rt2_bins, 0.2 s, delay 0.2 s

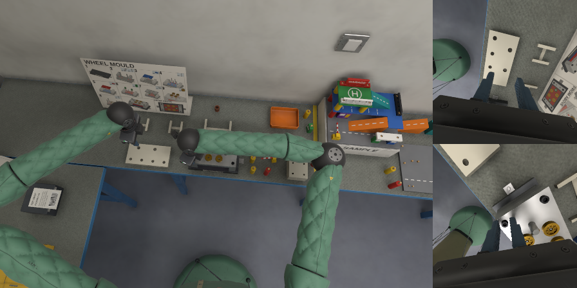R 645 86 98, 0 0 -100, 88 -47 0, 20. L 709 309 171, 0 0 -100, 99 -10 0, 42. Base. Camera 280 -7 1248, 35 0 -94, 0 -100 0

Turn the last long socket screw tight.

0 128 128 128 128 128 128 249 128 128 128 128 128 128 158 128 128 128
